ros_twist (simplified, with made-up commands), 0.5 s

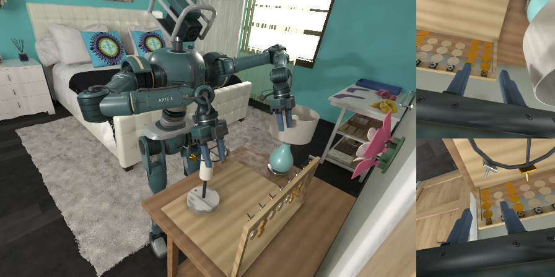R 519 -171 333, 40 2 -92, -4 100 0, 50. L 513 217 348, 41 1 -91, -4 100 -1, 50. Base. Camera 923 -577 750, -64 58 -51, 63 77 9

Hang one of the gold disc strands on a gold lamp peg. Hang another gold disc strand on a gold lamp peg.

right_twist: {linear: {x: 0.175, y: 0.138, z: -0.135}, angular: {x: -0.01, y: 0.09, z: 0.08}}
right_gripper: {position: 0.050}
left_twist: {linear: {x: 0.148, y: 0.003, z: -0.150}, angular: {x: -0.01, y: 0.10, z: 0.10}}
left_gripper: {position: 0.050}
cmd_vel: {linear: {x: 0.000, y: 0.000}, angular: {z: 0.000}}
